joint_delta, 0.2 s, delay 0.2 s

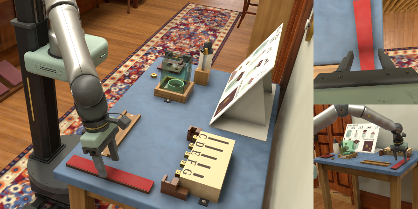R joints 61 56 17 66 -3 50 -51, 503 -523 838, 26 0 -97, 0 -100 0, 60. Torso joints 469. Camera 829 -1149 1493, -26 80 -54, 93 35 7

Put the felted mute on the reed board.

R500518498503499480496500
